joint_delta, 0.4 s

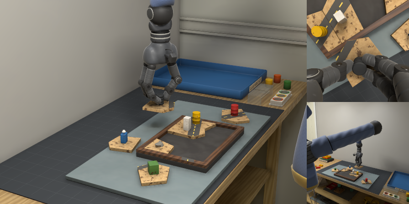R joints 110 14 -113 98 -70 16 97, 752 41 126, 0 0 -100, 24 97 0, 13, tips 0 -18 175, 15 17 177, -15 18 177. Torso joints 660. Camera -421 1004 661, 73 -58 -34, -63 -78 -1

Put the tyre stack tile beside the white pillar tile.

R536501471571544505176487t500521490i500484494m500483493 T501
